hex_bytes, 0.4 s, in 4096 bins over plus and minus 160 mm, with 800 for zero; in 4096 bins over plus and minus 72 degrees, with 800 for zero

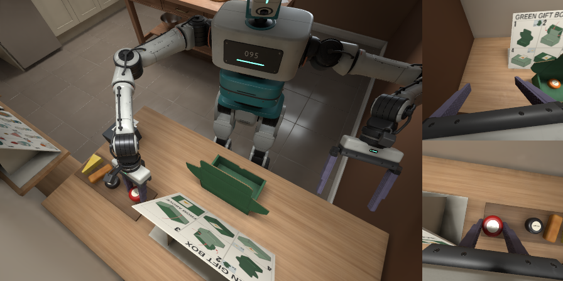R -303 765 260, -15 96 -23, -84 0 55, 56. L 361 604 189, -24 76 -60, -93 0 37, 128. Base. Camera 850, -3 84 54, 100 3 0

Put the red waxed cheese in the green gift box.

3BF6E45D57FE7C07FE977800800800800800800000800800800
